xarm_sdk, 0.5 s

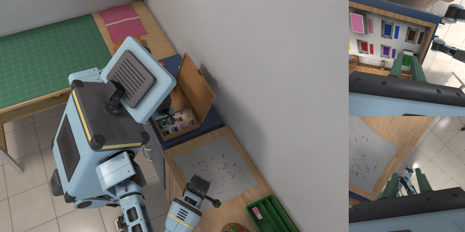R 295 -440 178, 1 0 -100, -64 -76 -1, 40. L 370 67 52, 1 0 -100, -100 1 -1, 21. Base. Camera 31 -759 1445, 25 50 -83, 91 -42 1
right.set_servo_cartesian([295.5, -439.8, 177.8, -179.6, -0.4, -40.2])
right.set_gripper_position(310)
left.set_servo_cartesian([369.6, 67.2, 52.5, -179.7, -0.1, -90.5])
left.set_gripper_position(160)
base.move(0.0, 0.0, 0.0)

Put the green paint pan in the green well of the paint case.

left.set_servo_cartesian([370.1, 68.4, 43.9, -179.7, -0.1, -90.1])
left.set_gripper_position(0)
base.move(-0.1, 0.0, 0.0)
